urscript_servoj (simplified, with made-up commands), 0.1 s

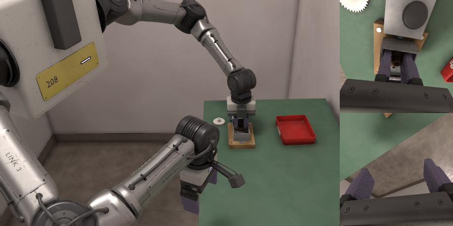R joints 55 20 -75 102 58 -98 76, 448 -24 171, 0 0 -100, 0 -100 0, 94. L joints 29 68 -64 100 63 -64 147, 387 438 51, 0 0 -100, 92 39 0, 21. Torso joints 462. Camera 724 -558 808, -45 70 -55, 87 48 -9
right: servoj([0.9565, 0.3424, -1.3125, 1.7754, 1.0096, -1.7033, 1.3189])
right: rq_move(0)
left: servoj([0.5124, 1.1859, -1.1144, 1.7449, 1.0914, -1.1114, 2.5577])
left: rq_move(199)
set_torso([0.462])

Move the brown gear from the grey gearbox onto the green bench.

left: rq_move(255)
